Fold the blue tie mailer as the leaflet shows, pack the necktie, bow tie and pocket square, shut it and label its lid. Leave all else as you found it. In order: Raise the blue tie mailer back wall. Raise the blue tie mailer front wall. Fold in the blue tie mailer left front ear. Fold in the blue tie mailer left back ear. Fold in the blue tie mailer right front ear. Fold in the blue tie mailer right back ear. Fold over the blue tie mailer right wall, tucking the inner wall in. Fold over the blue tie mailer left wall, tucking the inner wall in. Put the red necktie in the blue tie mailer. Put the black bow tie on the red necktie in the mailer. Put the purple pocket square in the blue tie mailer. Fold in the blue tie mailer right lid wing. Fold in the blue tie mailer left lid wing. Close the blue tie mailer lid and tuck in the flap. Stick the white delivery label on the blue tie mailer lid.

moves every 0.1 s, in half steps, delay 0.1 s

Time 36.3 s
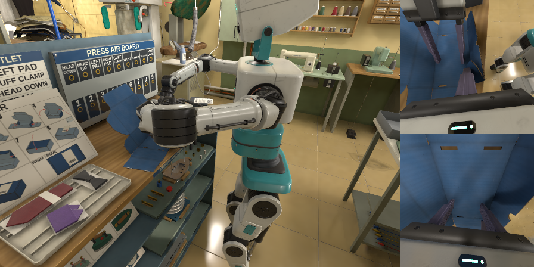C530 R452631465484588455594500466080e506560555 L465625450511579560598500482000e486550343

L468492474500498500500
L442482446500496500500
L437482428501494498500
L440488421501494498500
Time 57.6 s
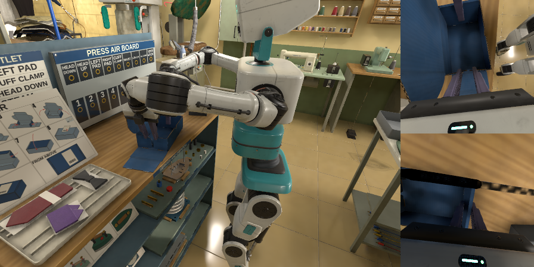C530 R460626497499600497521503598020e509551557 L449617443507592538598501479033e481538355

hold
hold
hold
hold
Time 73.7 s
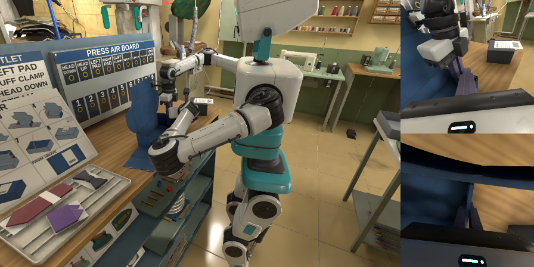C530 R461629500500600500521500598009e509552558 L470608497472542586595499531000e478582361

L481480400493514506500e534416395
L484490417487524509500e530388417
Re500500500 L484492431486526511500e529382443
L486492449488524512500
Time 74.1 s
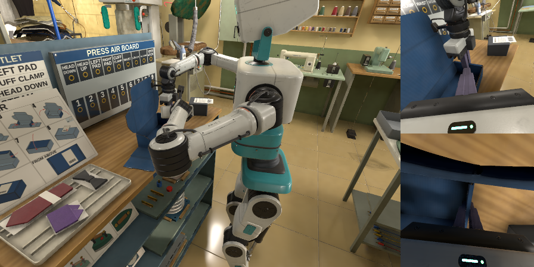C530 R461629500500600500521500598009e509552557 L467605478478545586597505523000e484567345

L486494465489520510500
L487496472489518508500
L488498474489516510500
L492500474489518510500
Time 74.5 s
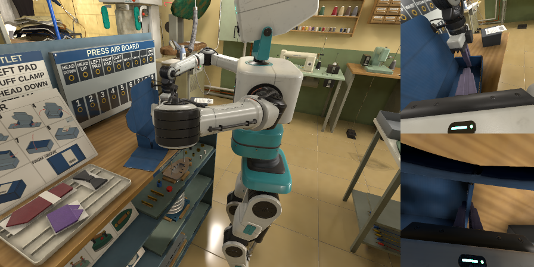C530 R461629500500600500521500598009e509552557 L464603469488551585599514506000e488548341

L495498473489520508500
L495498473489518508500e507532486
L489500462485526513500
L480502435476546522500
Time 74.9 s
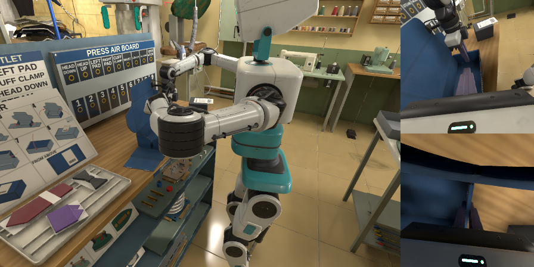C530 R461629500500600500521500598009e509551557 L462603462497559581597522488000e490554337

L473502412467562528500
L471502402462568533500
L469506401461570535500
L467512400461572535500e478474532
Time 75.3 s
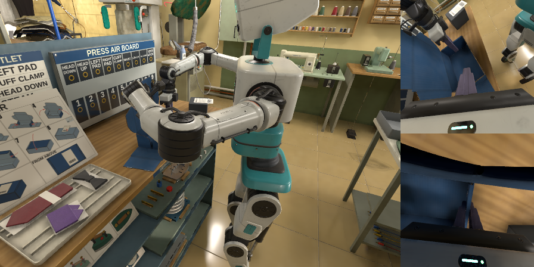C530 R461629500500600500521500598009e509551557 L457603445513575564579532447000e489553338

L466520400459572536500e480470533
L465528401459570536500e485474526
L463536405459570536500
L462548411459570536500
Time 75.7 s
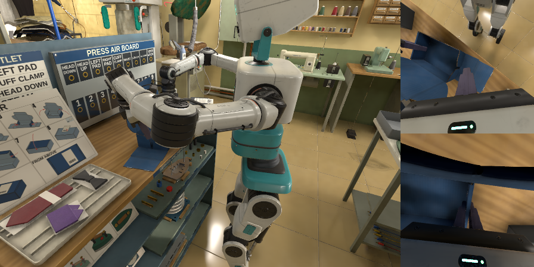C530 R461629500500600500521500598009e509552557 L450607423517594531530525408000e485548344

L462562422462562533500
L465580443474542523500
L472582465488520512500
L484554482495508506500
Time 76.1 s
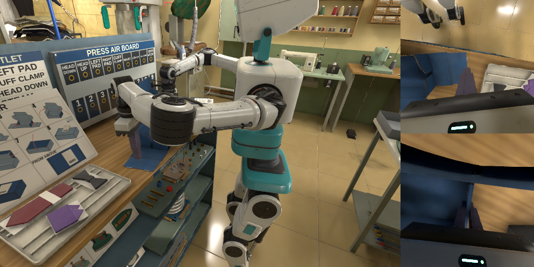C530 R461629500500600500521500598009e509552557 L442623406502600500482500402000e484551345

L493522492
hold
R500500500 L498502499
hold
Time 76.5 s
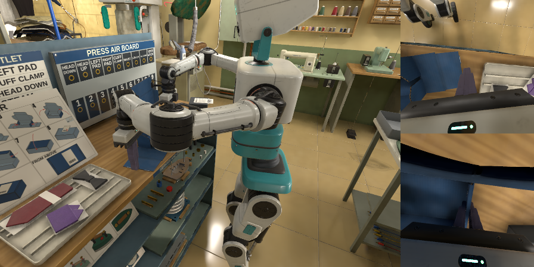C530 R461629500500600500521500598009e509552557 L440628404500600499480499402000e484552344

hold
R500500500500500500490 L502518505e495502506
L503534508e494504508
L503524512
L504506515
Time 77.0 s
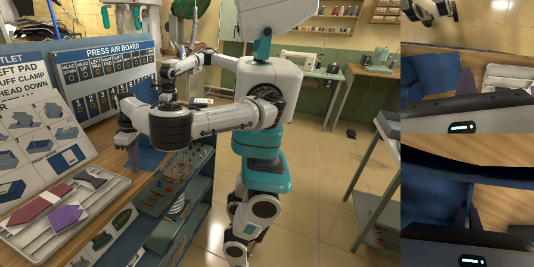C530 R461629500500600500521500598009e509552557 L441632405500600498480498402000e483553346

hold
L502500505
L502492505
L502482505
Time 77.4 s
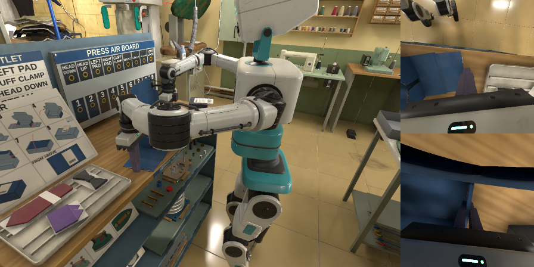C530 R461629500500600500521500598009e509552557 L441632406500600498480498402000e483553346

R499500497500500500500 L501470507
L500460509
L502448514
L503440521
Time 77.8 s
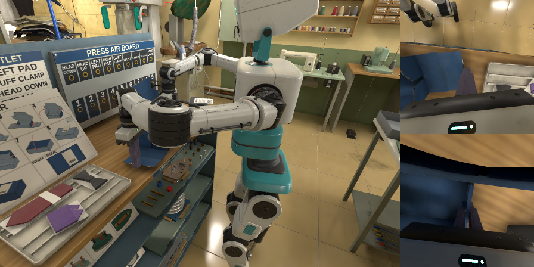C530 R461629501500600501521499598009e509552557 L441625407500600498480498402000e483550347

L505436531
L509436537
L511440543503500499500
L508452539505500498500
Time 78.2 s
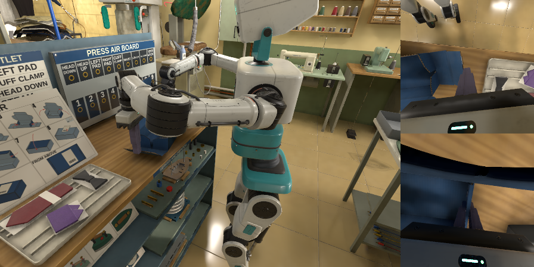C530 R461629501500600500521500598009e509552557 L442612414500600498480498402000e481544352

L499488497512500497500
L489528448517500497500e529526443
L486558436518500495500e534538437
L490572451518500495500e531540448
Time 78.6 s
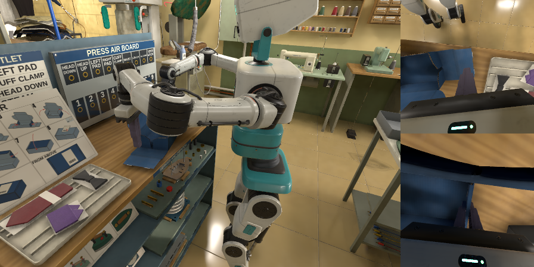C530 R461629500500600500521500598009e509552557 L442612410502600508480508402000e486549343

L493578472517500497500e524540463
L498574486514500498500e516538476
L498550495510500498500e508526488
L499522497504500500500e505510494
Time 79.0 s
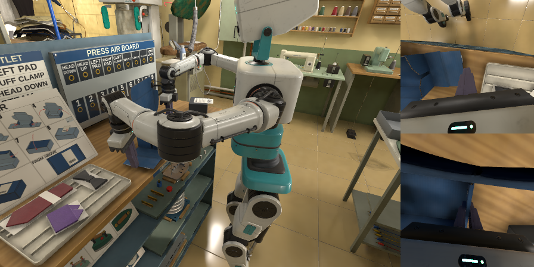C530 R461629500500600500521500598009e509552557 L441627405505598518480519404000e489555338

L500506500e504500495
hold
hold
hold
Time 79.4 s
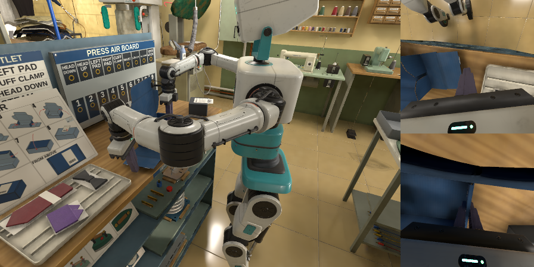C530 R461629500500600500521500598009e509552557 L440630404505598521480521404000e490556337

L502508505488500503500
L505514509478500505500
L505508513
L503496517500498500500
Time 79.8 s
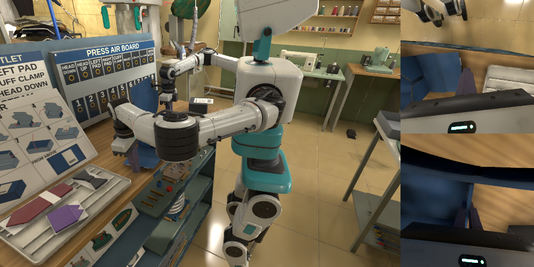C530 R461629500500600500521500598009e509552557 L441632406503599511480511403000e487555340

L506474520528500493500
L507452528554500488500
L506442534556500489500
L508438544544500492500
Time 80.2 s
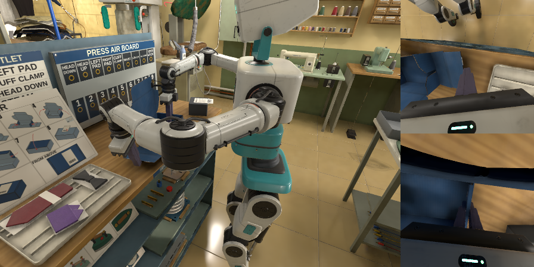C530 R461629501500600501521499598009e509551557 L442625410508593535482536408000e491557336

L510444553525500494500
L511450556510500498520
L514460560500500500500e481476522
L515472562495500502536
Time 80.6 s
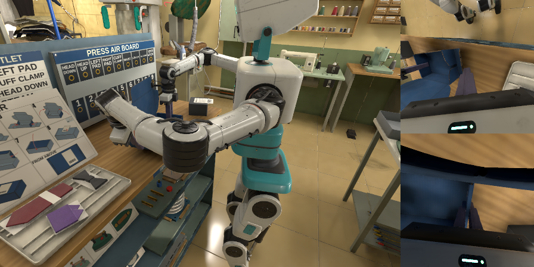C530 R461629500500600500521500598009e509552557 L445612423510587548483549415000e490556337

L513486561488500503500
L512498559483500503540
L512506559483500503523
L511514556485500504500
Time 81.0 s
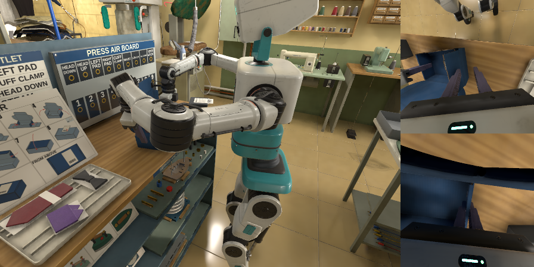C530 R461629500500600500521500598009e509552557 L447610434509592539482540410041e485552344

L510526549485500504500
L509540542480500504496
L507552532468500507500
L506558520458502509500e468480596
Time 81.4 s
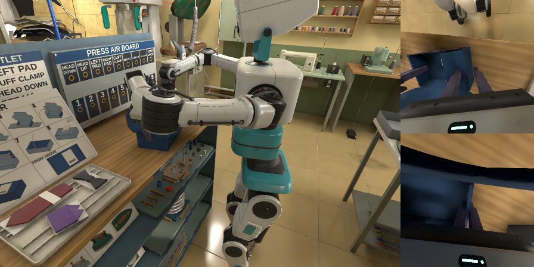C530 R461629500500600500521500598009e509552557 L449618445504598521481522404038e475548362

L503562508463502507500e476490584
L500558500473500505500
L499536497485500504500
L499512497
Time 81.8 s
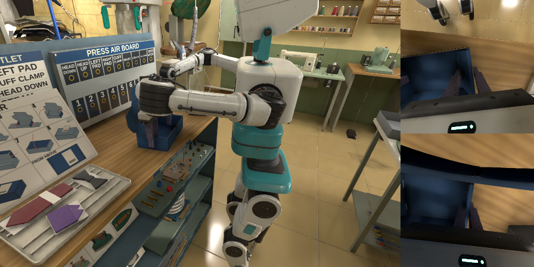C530 R461629500500600500521500598009e509552557 L450628447501600501480501402037e472547375

hold
L499500497500500500463
hold
hold
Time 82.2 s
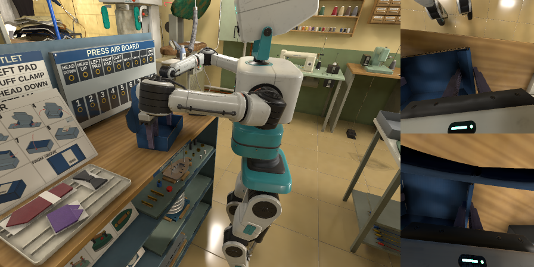C530 R461629500500600500521500598009e509552557 L450629446500600500480500402037e471547376

L499500497
L500502500
hold
hold
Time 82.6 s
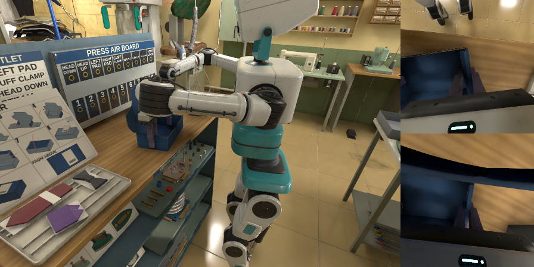C530 R461629500500600501521499598009e509552557 L449628446500600501480501402021e472548375

L499504497
L499504493
L498504490
L499504493
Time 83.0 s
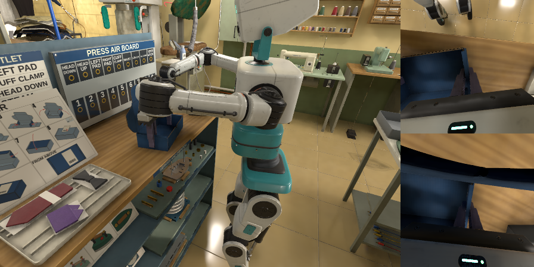C530 R461629501500600500521500598009e509552557 L449628444500600501480501402009e472547374

L500504496
L500504496
hold
R500500500
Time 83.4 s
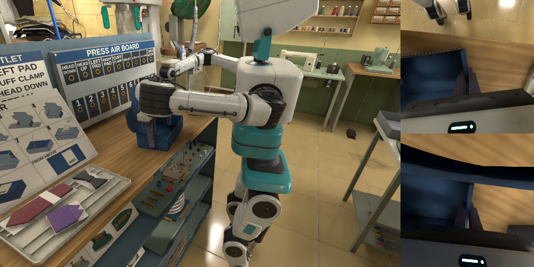C530 R461629500500600500521500598009e509552557 L449628444500600500480500402008e472547373

hold
hold
R500500500500500500515
hold
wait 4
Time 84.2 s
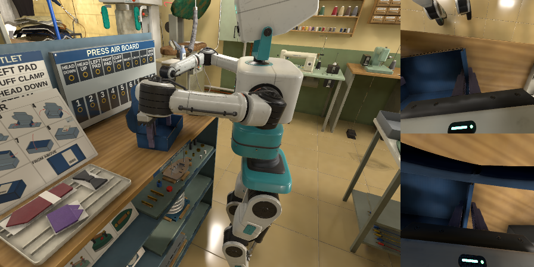C530 R461629500500600500521500598024e509552557 L449628444500600500480500402008e472547373

R508464497500500500516
R525398494
R532380480491514496491e522444510
R529416454474540490500
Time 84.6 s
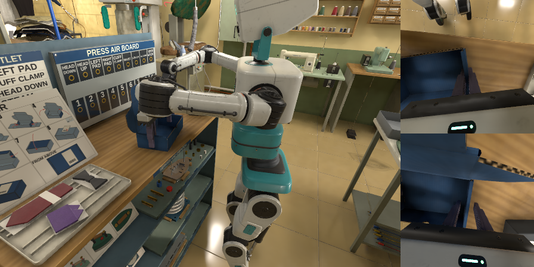C530 R464615499500600499522501597040e512544559 L449628444500600500480500402008e472547373

R517456437459560485479
R506478432449570482500
R498490428444576482469
R494494429444578482500e537538539
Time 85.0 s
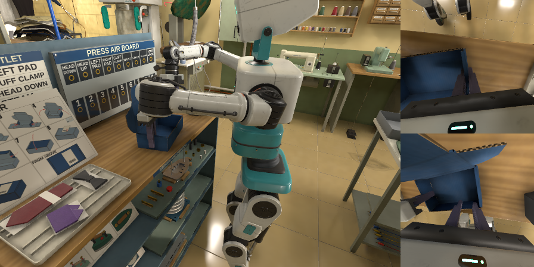C530 R468606487503596471559522578021e515546563 L449628444500600500480500402008e472547373

R490498429444576482492e543532540
R488500428444576482500e544534538
R489502435450570485500
R491502449459556487500
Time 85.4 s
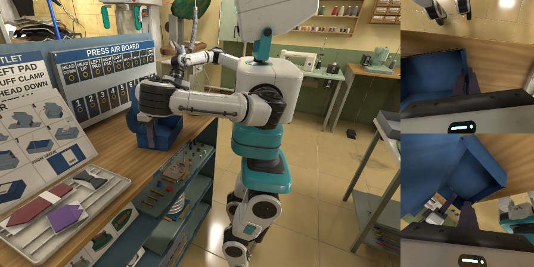C530 R466605470484574434594531512000e525555572 L449628444500600500480500402008e472547373

R491504458467548491500e514498509
R490506460469544492500e504492502
R494504462471540491500e495518497
R495504464473536492500e493560497 Le499500502
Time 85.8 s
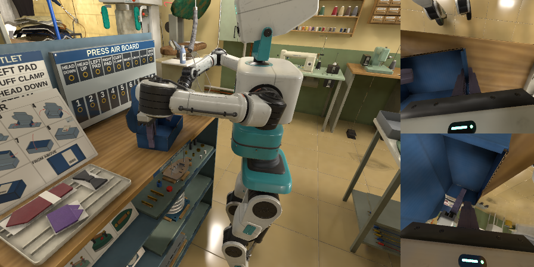C530 R464606461465560428594523474000e526554573 L449628444500600500480500402008e472548373

R494504466473534492500e494592493
R490504469475536492500
R480508453477534493500
R472516429478530494500
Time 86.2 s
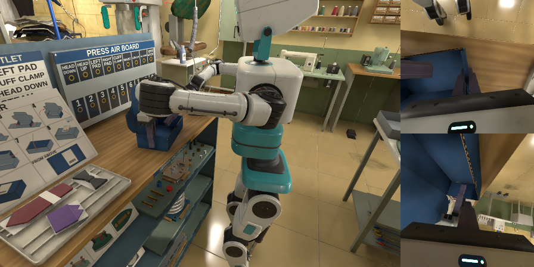C530 R463607453449548429584509447000e524572571 L449628444500600500480500402008e472547373

R474514439486520498500
R486506469494510499500
R494502490
hold
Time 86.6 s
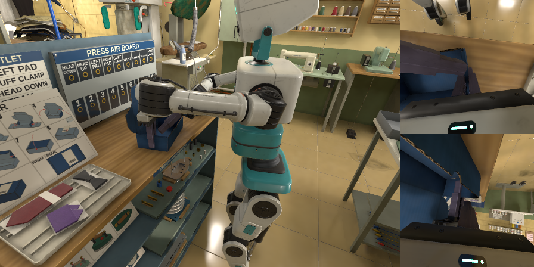C530 R458609441440543432575500434000e517588559 L449628444500600500480500402008e472547373

hold
hold
R500512500 L500504500501500498506
R500520500500502500500
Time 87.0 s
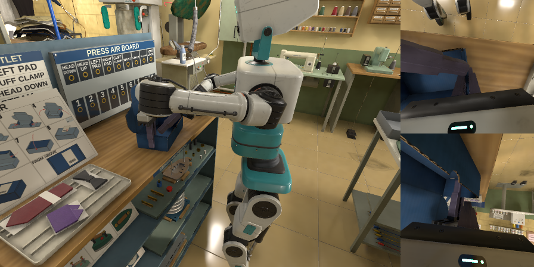C530 R458609441440542432575500434000e517588559 L449628444500600500480500402008e472547373

R499522502
R500520504
R500526504
R500532504
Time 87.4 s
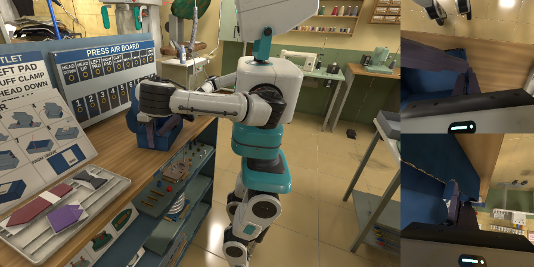C530 R458612441439541432574501433000e519592559 L449628444500600500480500402009e472547373

R500532504
hold
hold
hold
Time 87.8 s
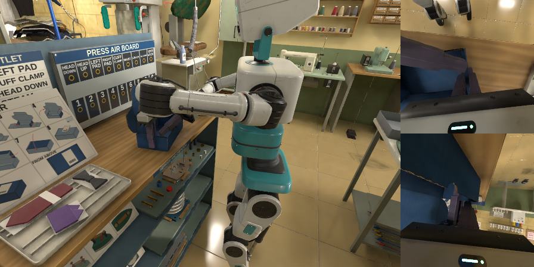C530 R458612441438539431575501433000e520593560 L449629444500600500480500402009e472547373

hold
L498502499500500500509
hold
hold
hold
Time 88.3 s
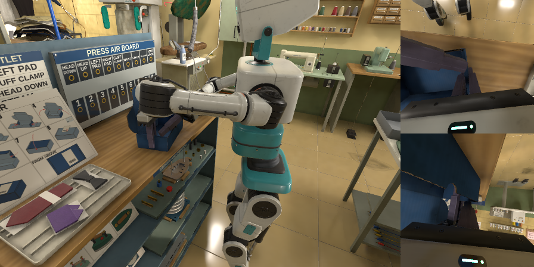C530 R459612441438539431575501433000e520593560 L449629444500600500480500402009e472547373

hold
hold
hold
L500500500500498500514
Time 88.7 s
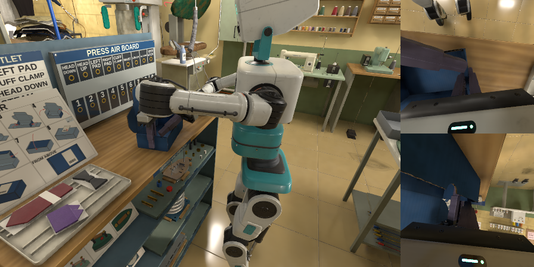C530 R458612442438539432575501433000e520593560 L449629444500600500480500402009e472548373

hold
L497500501
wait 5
L496502500
hold
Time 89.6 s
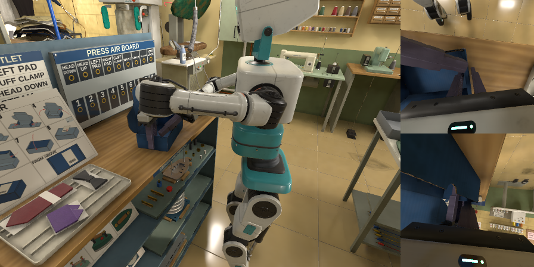C530 R458612442438539432574501433000e520593560 L449629444500600500480500402023e472547373

hold
L498502499
hold
R498524504 L498498499
R497500501 L498474499
R500472504505500494500 L497448501
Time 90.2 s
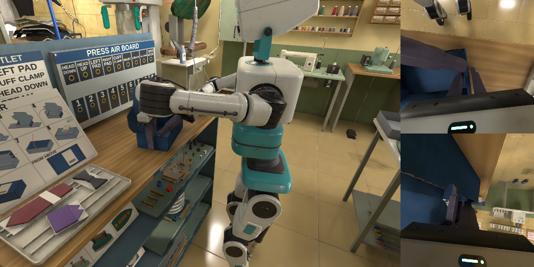C530 R458612442438539432574501433000e520593560 L449628444500600500480500402023e472547373

R516452545504496500500e515442543 L499438502
R532456586508492502500e556420582 L502438501
R533472580518478504500e557404576 L502442501
R522484552528464507500e531392546 L500450500
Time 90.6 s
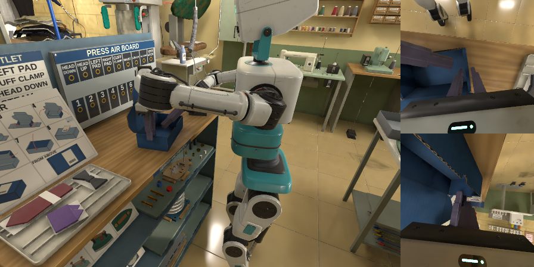C530 R463604454442544432577504437000e527576572 L449614444500600500480500402023e474540373

R513486542531460508500e520392527 L493460486499494502500
R512484541532458511500e516414517 L480468453496476509500
R514484540532458511510 L473474427493460514518
R518486542537454511506 L460482412493450519500
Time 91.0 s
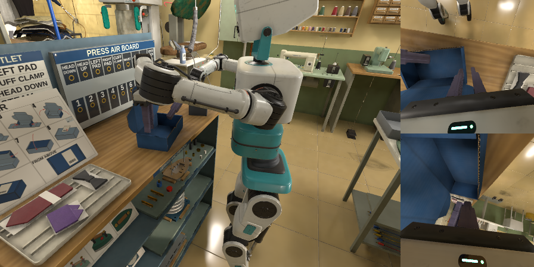C530 R465601462457555429590520462000e531561576 L447606439497600499489498401023e475537370

R520486547541448511508 L446494399490442522536
R523484549543442512500 L433500393490440522500
R524482551545442512509 L424504398489440523533e515498474
R523484551546442515500 L417508403489438523500e508494493
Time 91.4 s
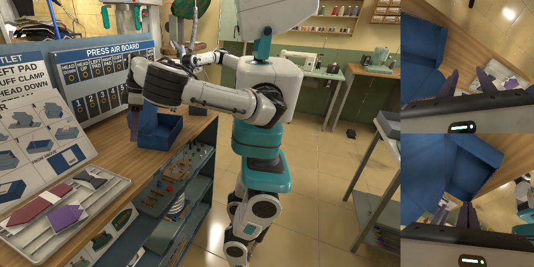C530 R470597474480575437593535513011e529552575 L433604414483598486537494407070e481534357

R522486552544442514504 L410510409489438523516
R521486554545444512500 L406510413489440523500
R520486556547444513504 L406514418489440523500
R518486555547444513500e481456475 L403514419491450520500
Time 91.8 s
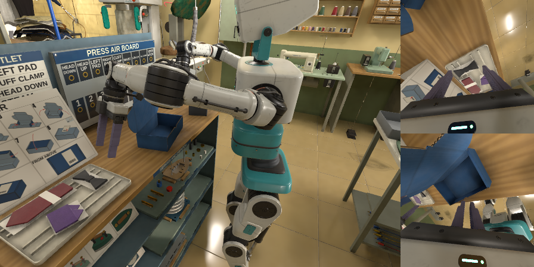C530 R475594484492590457576533556015e525547572 L416606396477593471573496431094e480535359

R518488555547444513505 L404514417493468514500
R520488556546444515500 L408512414496484509500
R519488558546444515505 L410510411
R522488575535458510500 L433506435
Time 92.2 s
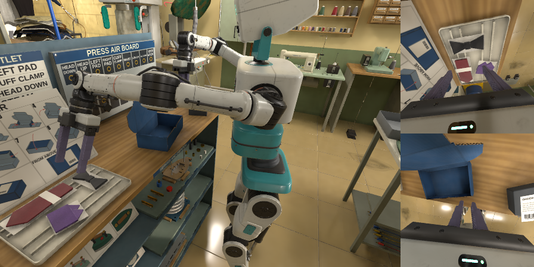C530 R480590498493599491535511593029e523538567 L393609375478589459589502455094e474544369

R529488593518480504540 L471502473
R547482602505492503540e586514556
R564472599501496503540e604516556
R570466591501498503500
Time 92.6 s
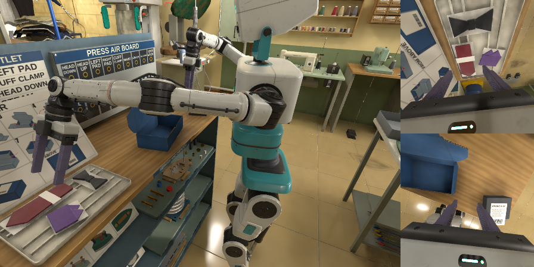C530 R488587519488599502519500598079e541540578 L387609369477589459589502454094e473545371

R568468585501498503500
R551478564
R528488533503500499500
R508494511
